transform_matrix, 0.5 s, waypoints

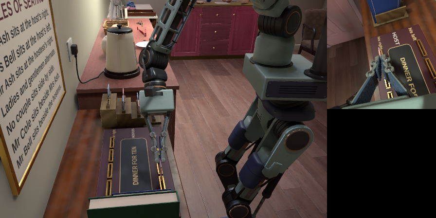R 422 367 17, -9 61 -79, 99 15 0, 2. Base. Camera 400 979 483, 2 -89 -46, -100 -3 1
matrix: -0.117 0.989 -0.092 0.422 0.779 0.149 0.609 0.367 0.616 -0.001 -0.788 0.017; gripper: 0.002
base: 0.000 0.000 0.000

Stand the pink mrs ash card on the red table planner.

matrix: -0.114 0.989 -0.091 0.413 0.778 0.146 0.611 0.380 0.618 -0.001 -0.786 0.012; gripper: 0.000
